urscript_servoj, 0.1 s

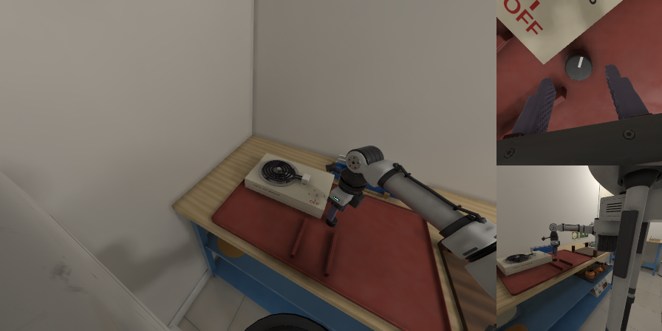R joints 59 95 -87 110 96 -91 -14, 707 -35 67, 0 0 -100, 90 -43 0, 55. Torso joints 625. Base. Camera 244 43 568, 67 39 -63, 50 -87 0
servoj([1.0376, 1.6553, -1.5128, 1.9175, 1.6731, -1.5963, -0.2417])
rq_move(129)
set_torso([0.625])
set_base([0.000, 0.000, 0.0000])

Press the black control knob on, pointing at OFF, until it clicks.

servoj([1.0377, 1.6582, -1.5194, 1.9197, 1.6724, -1.5894, -0.2419])
set_torso([0.623])
set_base([0.000, 0.000, -0.0001])
